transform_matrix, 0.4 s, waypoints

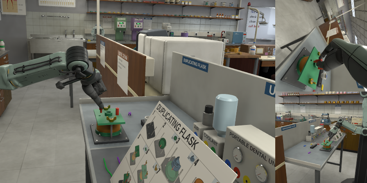R 314 -279 139, 31 -35 -88, 86 50 10, 0, tips 20 44 148, 21 71 149, 9 54 76, -13 52 68. Base. Camera -638 -717 465, 93 28 -25, 29 -96 3
matrix: -0.406 0.861 0.307 0.314 0.791 0.499 -0.353 -0.279 -0.457 0.099 -0.884 0.139; gripper: 0.000; thumb: 0.020 0.044 0.148; index: 0.021 0.071 0.149; middle: 0.009 0.054 0.076; ring: -0.013 0.052 0.068
base: 0.000 0.000 0.000

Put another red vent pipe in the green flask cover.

matrix: -0.428 0.846 0.319 0.315 0.777 0.524 -0.348 -0.272 -0.462 0.099 -0.882 0.134; thumb: 0.021 0.057 0.144; index: 0.024 0.057 0.145; middle: 0.008 0.054 0.076
base: 0.000 0.000 0.001
